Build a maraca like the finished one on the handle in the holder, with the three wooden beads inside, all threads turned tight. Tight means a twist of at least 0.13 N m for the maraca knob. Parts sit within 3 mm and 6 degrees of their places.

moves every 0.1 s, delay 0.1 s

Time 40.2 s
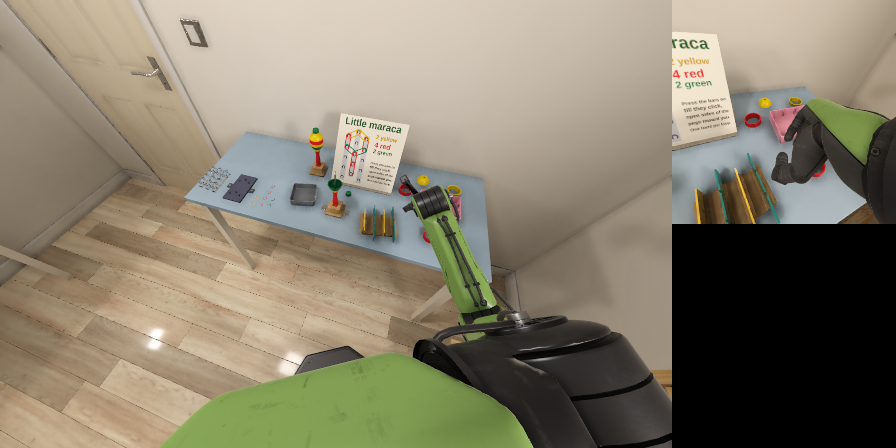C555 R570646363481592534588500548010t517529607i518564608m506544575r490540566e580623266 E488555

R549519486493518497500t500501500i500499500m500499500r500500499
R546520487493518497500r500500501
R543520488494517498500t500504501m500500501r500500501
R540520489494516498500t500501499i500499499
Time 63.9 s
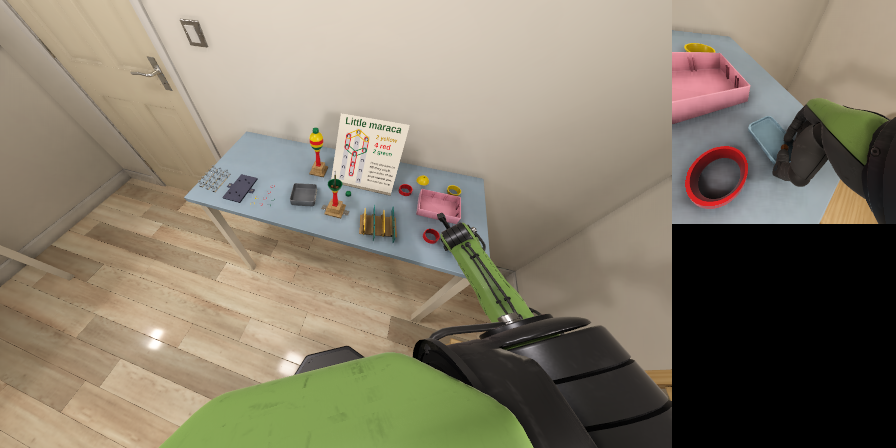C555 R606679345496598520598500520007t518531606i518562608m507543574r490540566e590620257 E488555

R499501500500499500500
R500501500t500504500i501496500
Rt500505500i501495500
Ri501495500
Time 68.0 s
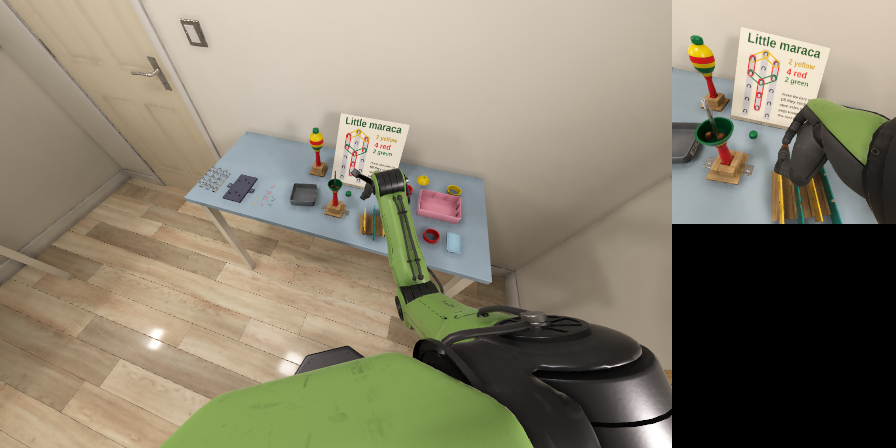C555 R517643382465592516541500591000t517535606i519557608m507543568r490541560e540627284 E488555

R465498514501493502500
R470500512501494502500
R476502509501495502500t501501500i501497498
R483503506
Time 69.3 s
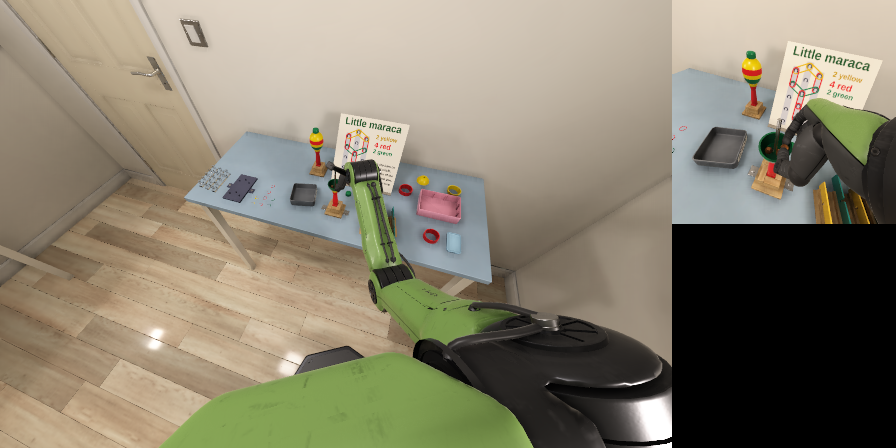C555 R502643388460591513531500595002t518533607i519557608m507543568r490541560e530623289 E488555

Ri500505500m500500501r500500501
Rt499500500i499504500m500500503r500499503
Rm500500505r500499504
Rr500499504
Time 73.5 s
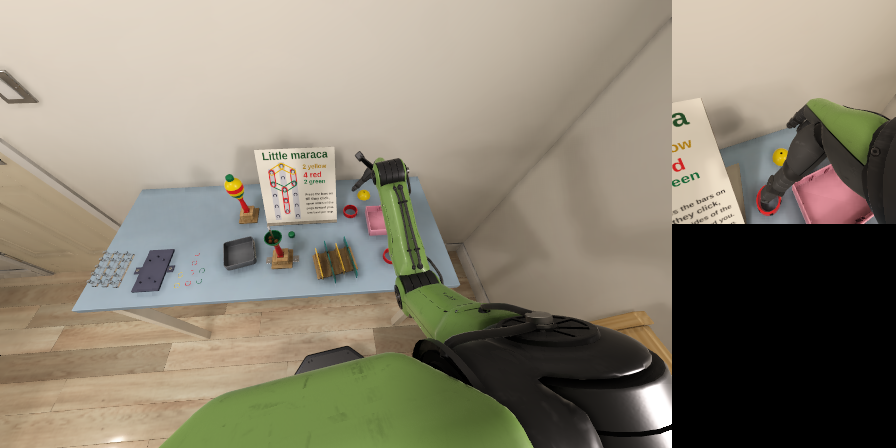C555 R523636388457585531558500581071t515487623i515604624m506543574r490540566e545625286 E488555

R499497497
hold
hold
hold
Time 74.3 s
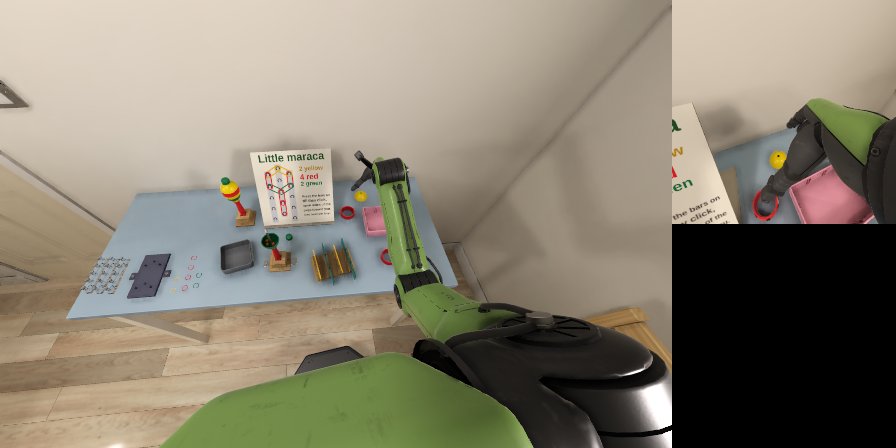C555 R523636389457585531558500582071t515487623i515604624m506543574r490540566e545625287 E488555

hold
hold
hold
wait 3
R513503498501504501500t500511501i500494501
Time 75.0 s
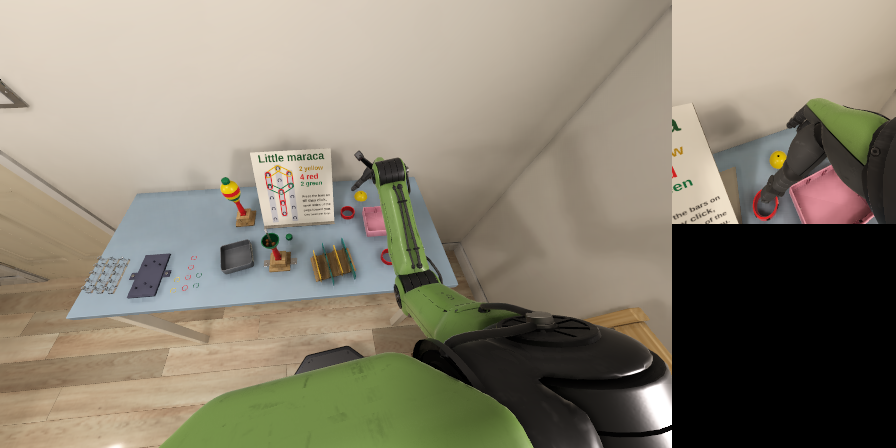C555 R523636389457585531558500581071t515487623i515604624m506543574r490540566e545625287 E488555

R528508496502509502500t500517501i500488501
R541516496502512503500t500515501i500489500
R547522497503513504500t500506500i500493499
R549527499503513503500t500505500i500501500
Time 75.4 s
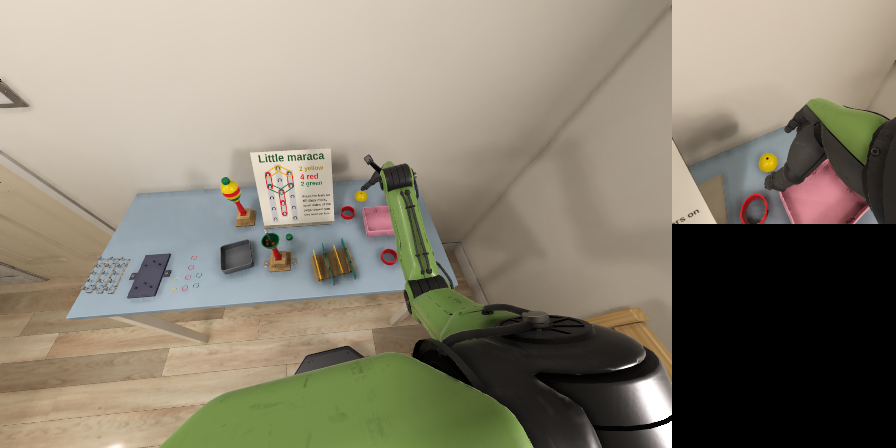C555 R535640388459583538568500573049t515504624i515591626m506543574r490540566e555626282 E488555

R548529500503512503500t500509500i500495501m500500497r500501498
R543529501503510502500t500503500i500497500m500501500r500501500
R538529502503507502500t500505500i500492500m500500498r500500498
R531528504502505501500t500496500i500501499m500500502r500499501
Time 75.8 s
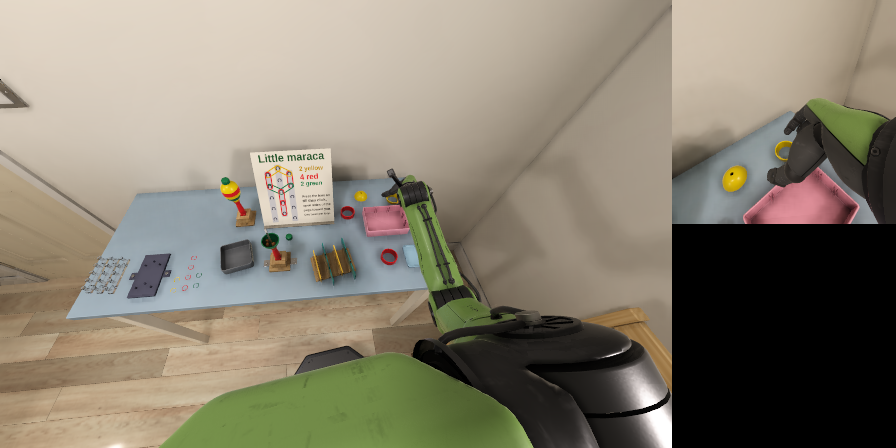C555 R554652388462579548578500562041t516509624i515587626m506544573r490541565e565626277 E488555

R524526505501504501500m500500501
R515521507
R507516507501500500500
R502509505
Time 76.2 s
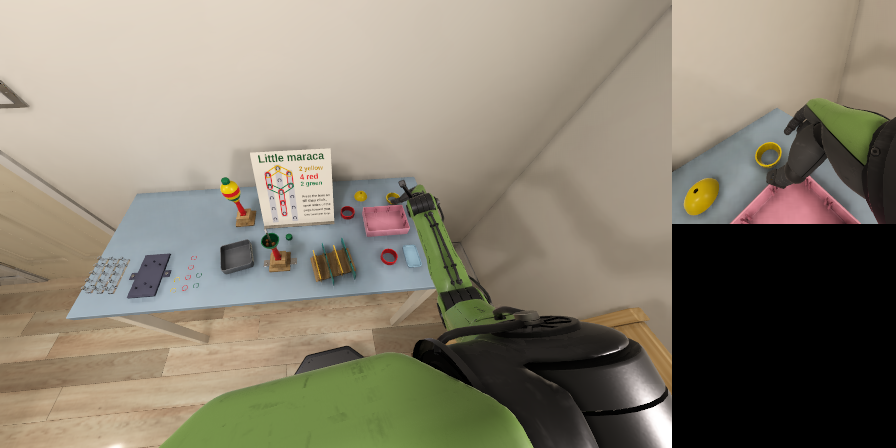C555 R562662391463578551581500559045t515506624i515588625m506544574r490540566e566625278 E488555

R500505502
hold
hold
hold
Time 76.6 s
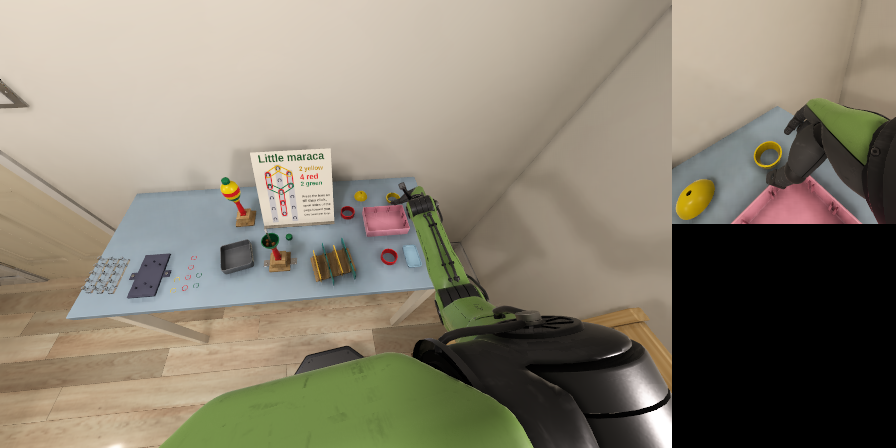C555 R563664392463578551581500559045t515506624i515588625m506544574r490540566e566625278 E488555

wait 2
R499503508500499500500
R498507517
R496513521500498500500
R496517518500498500500
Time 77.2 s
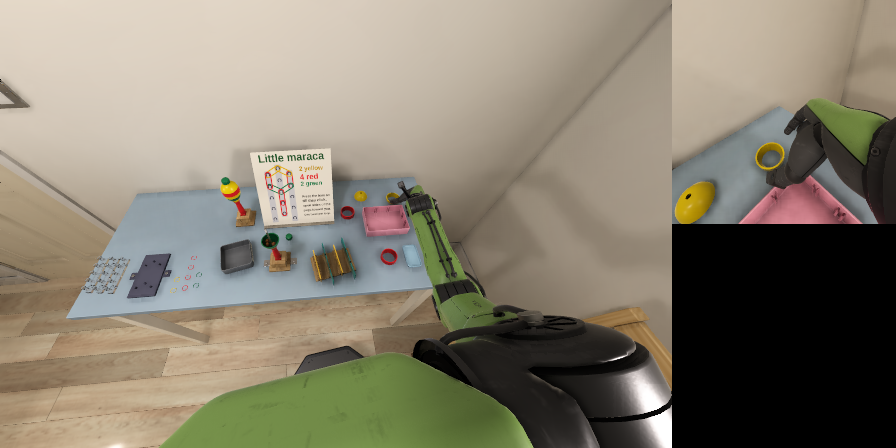C555 R562667397462578550580500560045t515506624i515588625m506544574r490540566e562623284 E488555

R496518512500498500500
R497516507500498500500
R498514504
R498511502500499500500t500504500i500495500
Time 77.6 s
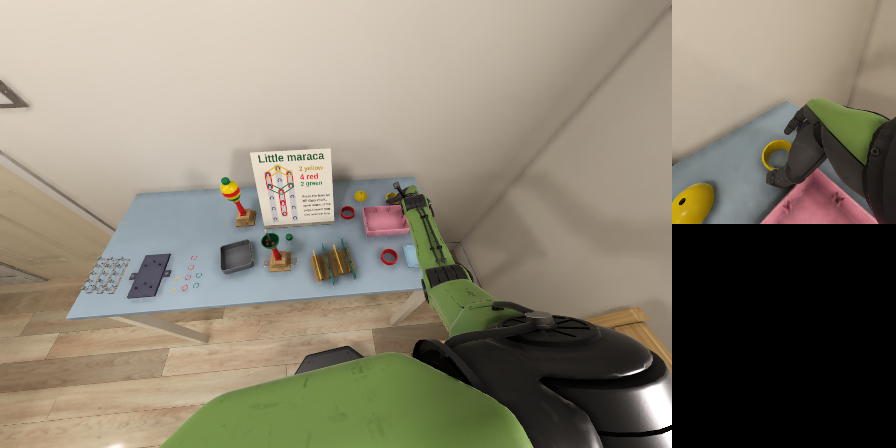C555 R560674401461578549578500563045t515506624i515588625m506544574r490540566e558621290 E488555

R499506502t500505500i500494500
Ri500494500
R500500500t500504500i500495500
Rt500504500i500495500
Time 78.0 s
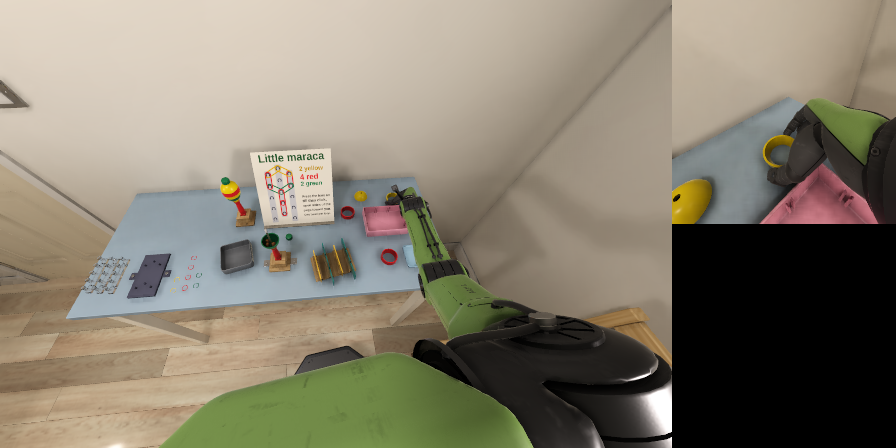C555 R560676401460578549578500563036t515511624i515581625m506544574r490540566e558620291 E488555

Ri500495500
Rt500502500i500497500
Rt500507500i501493500m500500498r500501498
Rt500511499i501489499m500500497r500500497
Rm500500497r500500497
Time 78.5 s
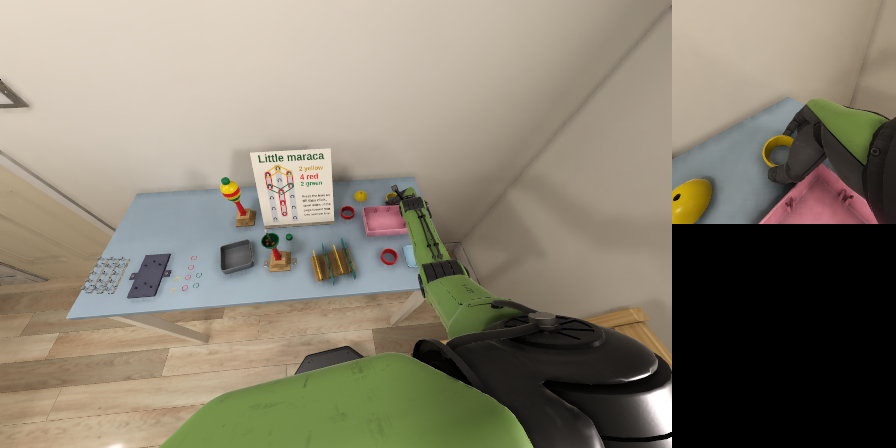C555 R560676401460578549578500563035t515512624i515579625m506544572r490540564e558620291 E488555

Rt501513499i501488499m500500497r500500497
Rm500500497r500500497
Rm500500497r500500497
Ri501487498m500500497r500501497
R500498500
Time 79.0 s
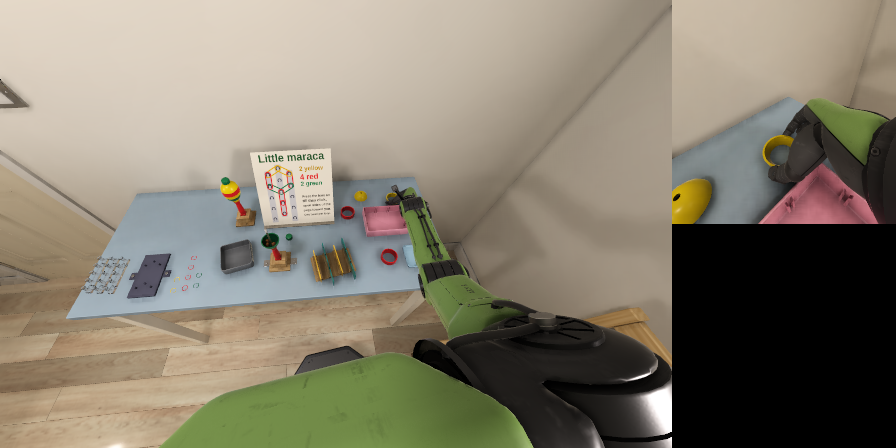C555 R560676401460578549578500563034t515513624i515579626m506544568r490540559e558620291 E488555

R499487500m500500497r500501498
R498475499500501500500
R495464496m500500497r500501498
R491457493500501500500
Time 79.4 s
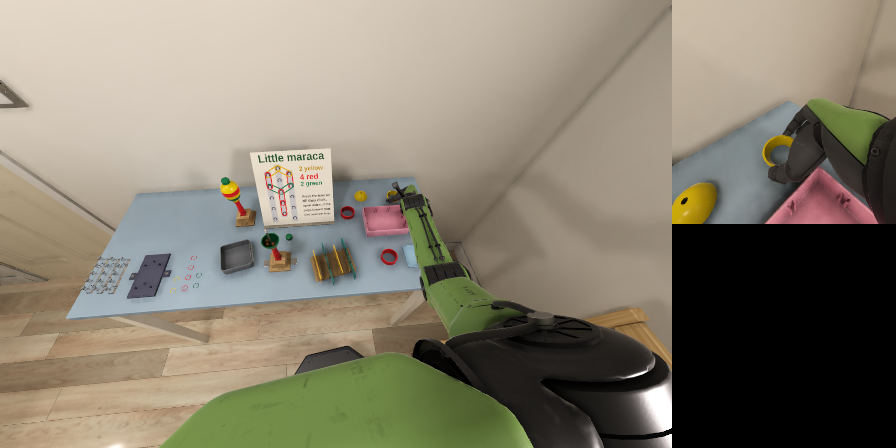C555 R559667401461578549578500562034t515513625i515579625m506544564r490542557e560622288 E488555

R487453491500501500500
R486452491m500501499r500501499
R485453490
R484453489
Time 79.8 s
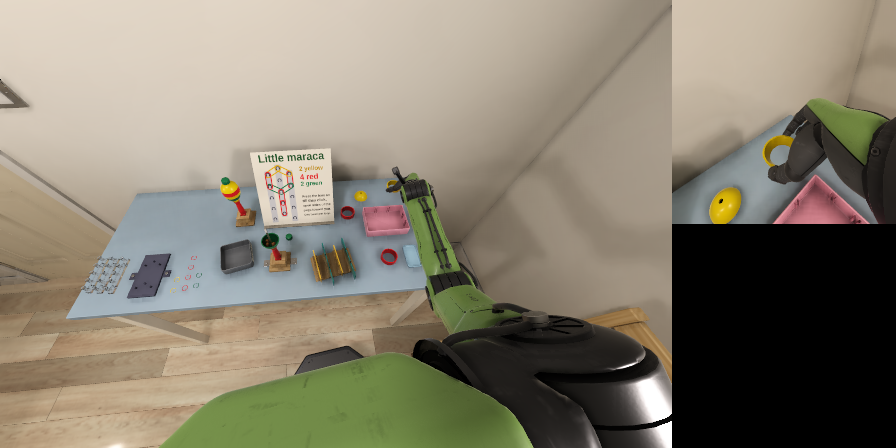C555 R554647397462578550579500561034t515513625i515579625m506545563r490543556e562623284 E488555

R483454488
R483454488
R483457488
R483461489500499500500
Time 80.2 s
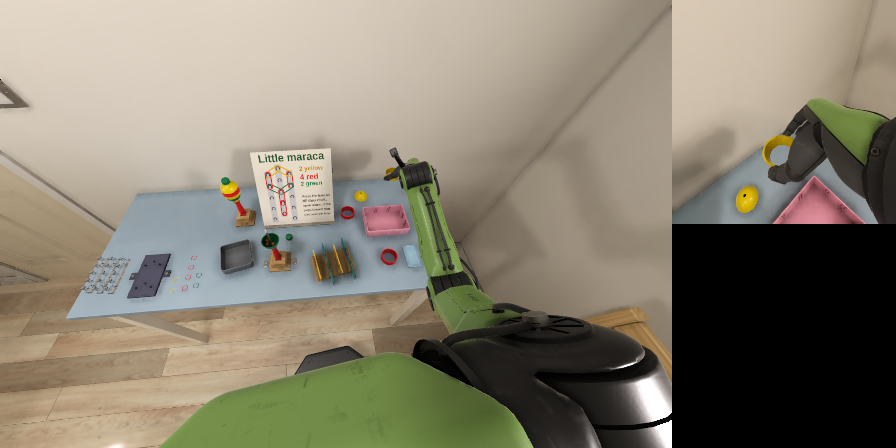C555 R548631392462578550579500561034t515513625i515579625m506545563r490543555e561622286 E488555

R484467489500498500500
R485474490500498500500
R490485493
hold
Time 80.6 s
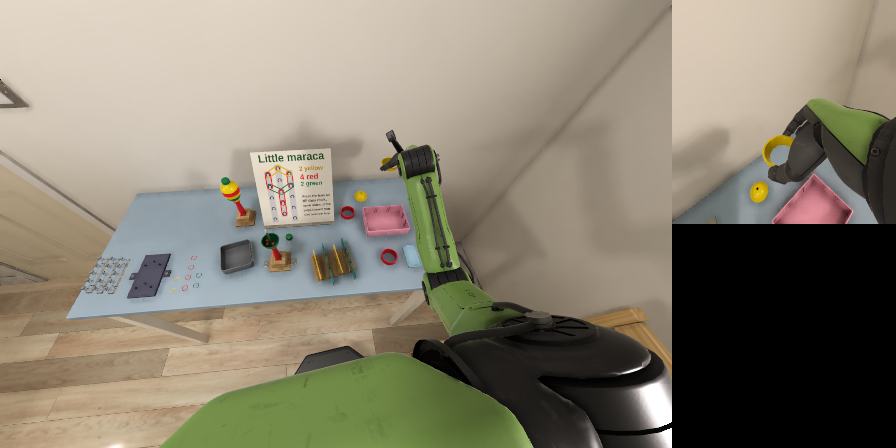C555 R543618388460578549578500563034t515513625i515579625m506545563r490543555e559622288 E488555

R499500500
hold
hold
hold
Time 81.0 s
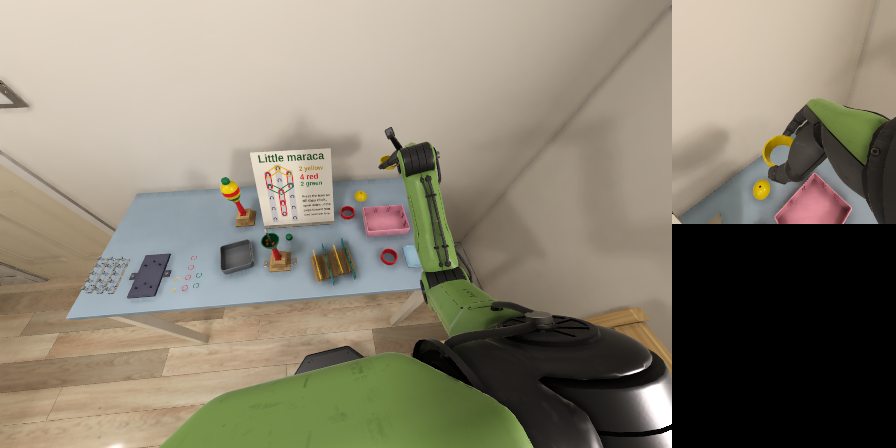C555 R542617388460578549578500563034t515513625i515579625m506545563r490543555e559622288 E488555

B497500504
B487500515
B473499532
R499498497500500500500 B459498548
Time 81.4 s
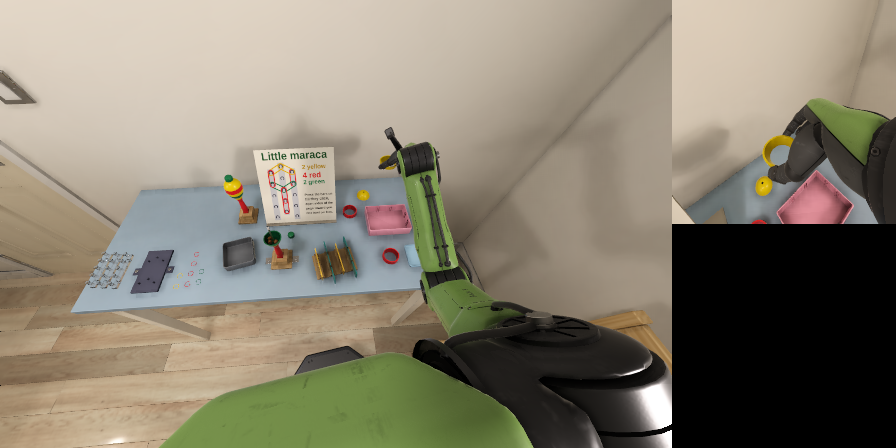C555 R542618387460578549578500563034t515513625i515579625m506545563r490543555e560622288 E488555

R498496496 B449497560
B442497567
B440496570
B441496570
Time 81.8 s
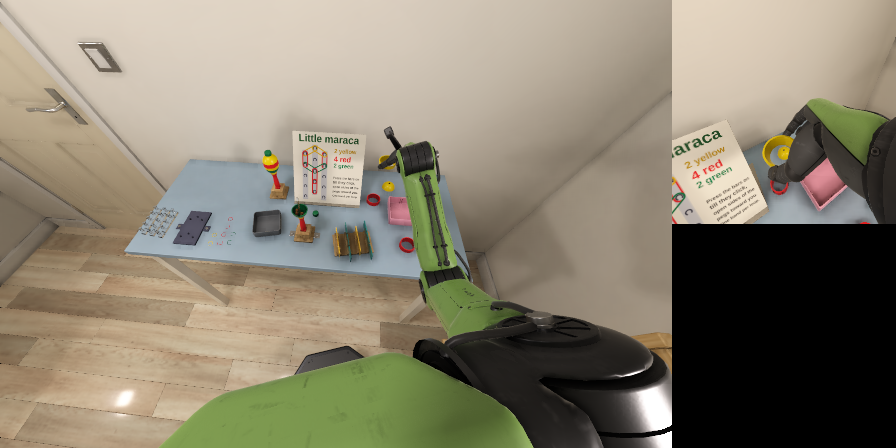C555 R542617388460578549578500563034t515513625i515579625m506545563r490543555e559622288 E488555

B447497564
B455498552
B467498539
B481499523
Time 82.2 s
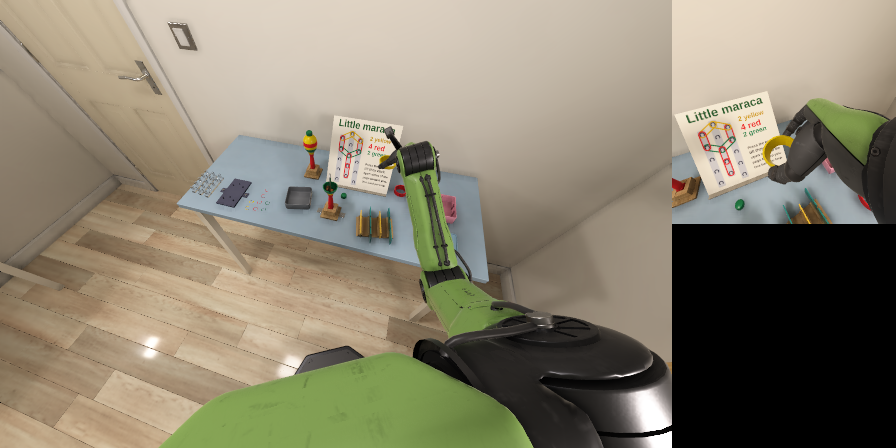C555 R542617388460578549578500563034t515513625i515579625m506545563r490543555e558622289 E488555

R500502503
R501502503
hold
hold
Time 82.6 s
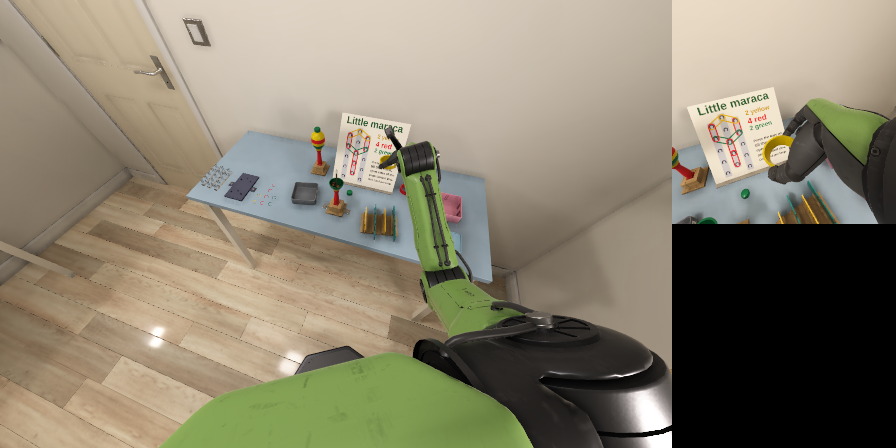C555 R542617387460578549578500563034t515513625i515579625m506545563r490543555e559621288 E488555

R499499498
hold
hold
hold
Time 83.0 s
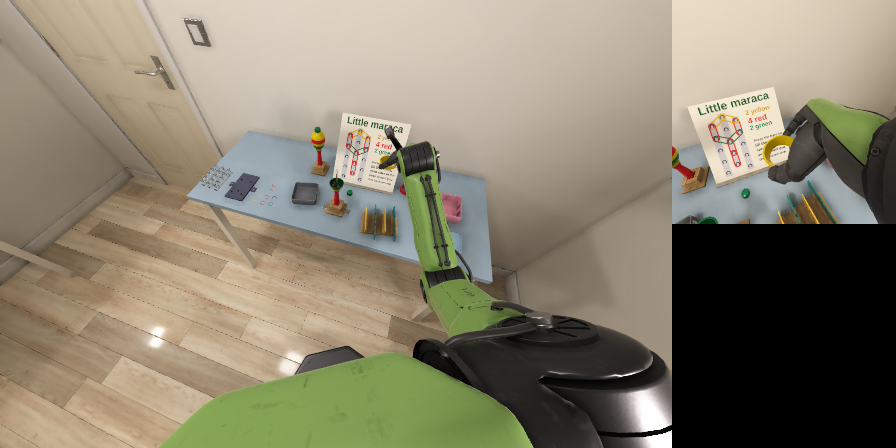C555 R542617388460578549578500563034t515513625i515579625m506545563r490543555e559622288 E488555

hold
hold
R486499499500496500500
R472499499500492500500
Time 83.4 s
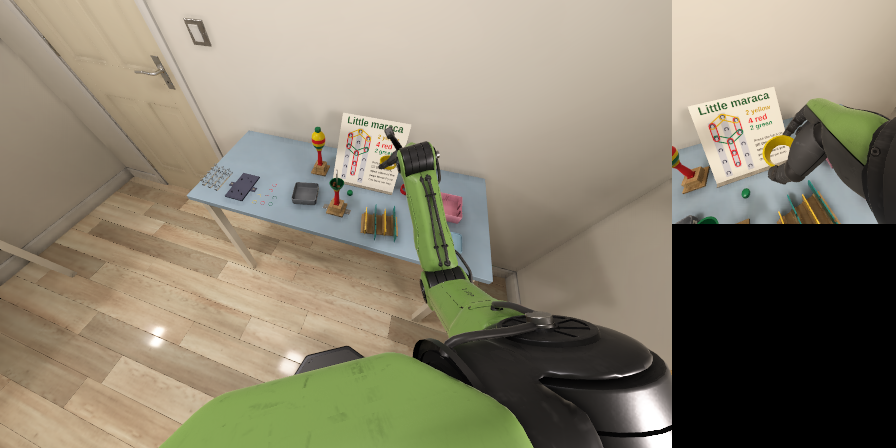C555 R538617387458578547575500566034t515513625i515579625m506545563r490543555e557622288 E488555

R458499500500488500500
R452501501500486500500
R450503501500486500500
R454504501500487500500
